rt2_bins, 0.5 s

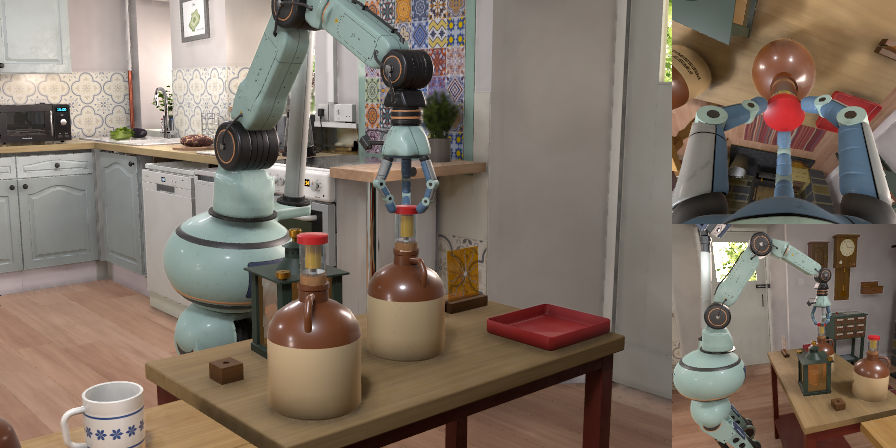R 513 -49 285, 0 0 -100, 34 94 0, 44, tips 0 -30 146, 26 15 147, -26 15 147. Base. Camera 1492 -1214 498, -70 70 -16, 71 71 -1

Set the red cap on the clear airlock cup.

0 128 128 137 128 128 128 162 128 122 129 135 131 129 121 131 129 128 128 128
